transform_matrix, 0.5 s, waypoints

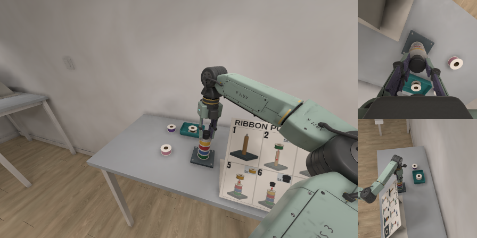R 703 -27 154, 0 0 -100, -34 94 0, 35. Base. Camera 245 16 485, 85 15 -50, 18 -98 0
matrix: -0.941 -0.338 0.000 0.703 -0.338 0.941 0.001 -0.027 0.000 0.001 -1.000 0.154; gripper: 0.035
base: 0.000 0.000 0.000

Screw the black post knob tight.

matrix: -0.728 0.686 0.001 0.703 0.686 0.728 0.000 -0.026 0.000 0.001 -1.000 0.153; gripper: 0.024
